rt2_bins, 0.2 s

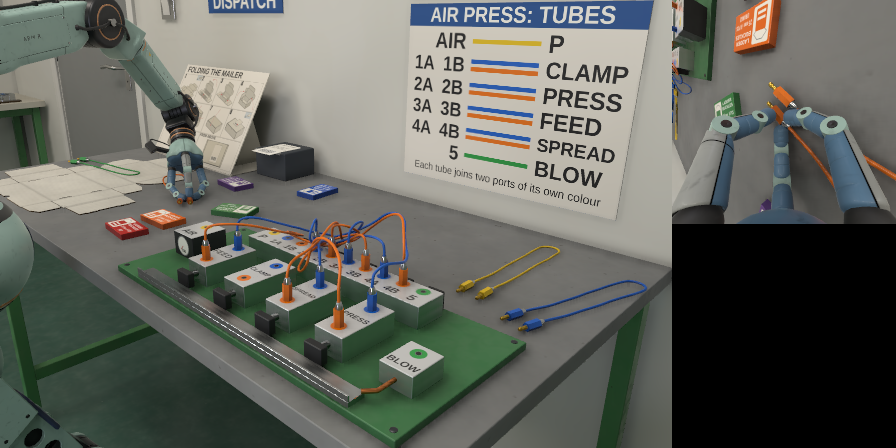R 488 -13 0, -47 -56 -68, 43 53 -73, 11, tips 0 -19 147, 11 2 144, -10 2 144. Base. Camera -435 -1025 406, 79 51 -34, 54 -84 0

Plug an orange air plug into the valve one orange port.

0 128 128 128 128 128 128 255 128 128 128 128 128 129 127 129 129 128 128 128
